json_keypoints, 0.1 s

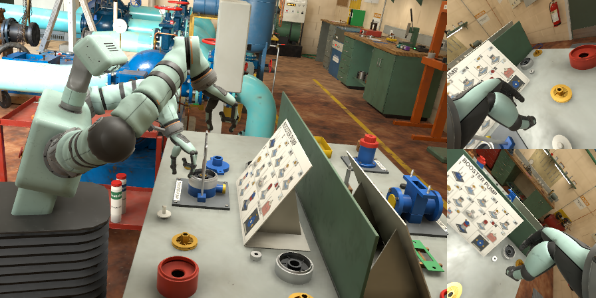R 468 -331 355, 0 1 -100, 97 -26 0, 25, tips 13 13 104, 13 64 105, 5 37 62. L 414 -175 161, -12 -18 -98, -84 55 1, 21, tips 13 -16 105, 13 -63 105, 5 -37 62. Base. Camera 150 -1307 690, 30 89 -36, 95 -28 10
{"right": {"points": [468.2, -331.8, 475.3, 446.6, -325.4, 355.3, 489.8, -336.8, 355.2], "thumb": [12.9, 13.3, 104.5], "index": [12.7, 64.4, 105.1], "middle": [5.1, 36.8, 62.2]}, "left": {"points": [428.7, -154.1, 277.9, 396.4, -163.8, 160.9, 431.0, -186.5, 160.5], "thumb": [12.5, -16.0, 104.5], "index": [12.7, -63.1, 105.3], "middle": [4.9, -36.8, 61.9]}, "base": [0.0, 0.0, 0.000]}

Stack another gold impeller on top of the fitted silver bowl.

{"right": {"points": [468.2, -332.0, 475.2, 446.7, -325.5, 355.3, 489.6, -336.9, 355.2], "thumb": [12.8, 13.6, 104.4], "middle": [5.1, 37.0, 62.2]}, "left": {"points": [429.1, -200.6, 255.7, 395.6, -211.5, 139.1, 429.4, -235.9, 139.1], "thumb": [12.4, -15.7, 104.5], "index": [12.6, -63.2, 105.3], "middle": [4.9, -36.1, 62.7]}}
